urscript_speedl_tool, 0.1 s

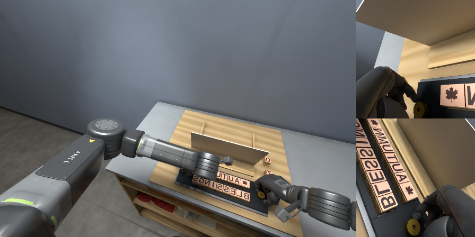R 315 584 209, 0 100 0, -26 1 97, 17, tips 15 25 124, 15 69 125, 7 43 71, -10 40 64, -21 39 58. L 30 581 314, -20 98 -5, 26 0 -96, 16, tips 16 -25 124, 15 -68 125, 7 -43 70, -9 -40 62, -22 -39 56. Base. Head 7 42. Camera 1489, 0 67 74, 100 0 0

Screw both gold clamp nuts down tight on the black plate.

speedl(in_tool([0.000, 0.000, 0.000, -0.02, 0.03, -0.51]), a=5) # right
rq_move(222) # right
set_thumb([-0.001, 0.043, 0.000]) # right
set_index([0.000, -0.029, 0.000]) # right
set_middle([0.000, 0.000, 0.000]) # right
set_ring([0.000, 0.000, 0.000]) # right
set_little([0.000, 0.000, 0.000]) # right
speedl(in_tool([0.010, -0.006, 0.005, -0.10, 0.07, -0.58]), a=5) # left
rq_move(221) # left
set_thumb([0.002, -0.042, 0.010]) # left
set_index([0.000, 0.037, 0.000]) # left
set_middle([0.000, 0.000, 0.000]) # left
set_ring([0.000, 0.000, 0.000]) # left
set_little([0.000, 0.000, 0.000]) # left
set_base([0.000, 0.000, 0.00])
set_head([0.00, 0.00])
